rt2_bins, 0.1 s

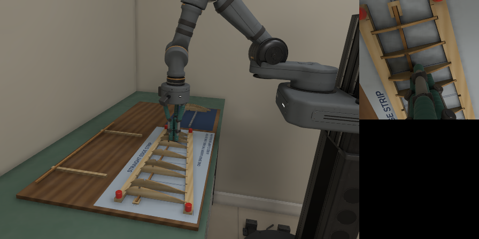R 514 76 837, 0 0 -100, -86 -50 0, 8. Base. Camera 331 941 1224, 18 -92 -34, -98 -20 4

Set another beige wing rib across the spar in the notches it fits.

0 128 128 127 128 128 128 242 128 128 128
